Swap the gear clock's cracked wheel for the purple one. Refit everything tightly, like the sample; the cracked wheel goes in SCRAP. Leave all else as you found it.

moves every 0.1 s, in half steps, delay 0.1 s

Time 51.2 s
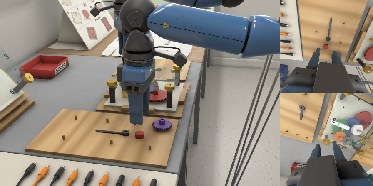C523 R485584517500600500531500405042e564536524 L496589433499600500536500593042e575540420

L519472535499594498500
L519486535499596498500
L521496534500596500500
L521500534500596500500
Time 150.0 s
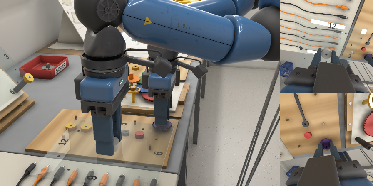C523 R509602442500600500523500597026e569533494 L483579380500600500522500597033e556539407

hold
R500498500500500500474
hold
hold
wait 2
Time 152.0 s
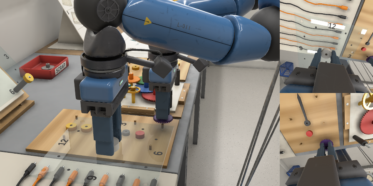C523 R509595443500600500523500597013e570533495 L483579380500600500522500597033e556539407

R488412523
R477434551
R466464579
R459484595
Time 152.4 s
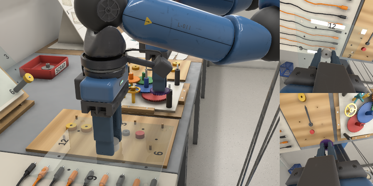C523 R506579451500600500523500597013e569534499 L483579380500600500522500597033e556539407

R456496597500500500500
R457500599
R456500597
R457500596
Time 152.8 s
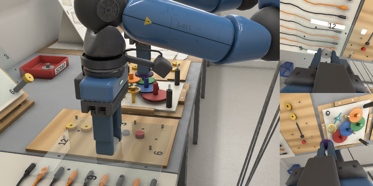C523 R496578472500600499523501597013e567534506 L483579380500600500522500597033e556539407

R458504593
R462516584
R470530567
R483536538
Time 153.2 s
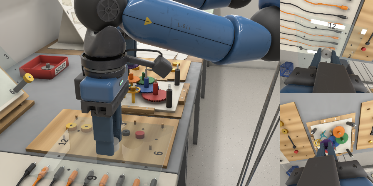C523 R487581491500600499523500597013e563534511 L483579380500600500522500597033e556539407

R496534512
R502520499
hold
hold
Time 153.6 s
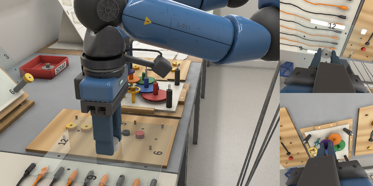C523 R486587494500600500523500597013e564534512 L483579380500600500522500597033e556539407

hold
hold
hold
hold
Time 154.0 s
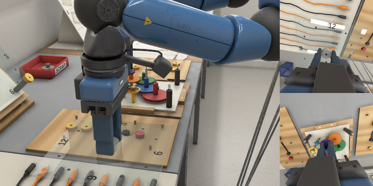C523 R486587494500600500523500597013e564534512 L483579380500600500522500597033e556539407

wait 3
R499502503
R499506503
R500508500
R502508499
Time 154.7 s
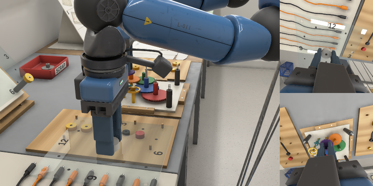C523 R486587494500600500523500597013e564534512 L483579380500600500522500597033e556539407

R502508499
R501508502
R501506502
hold
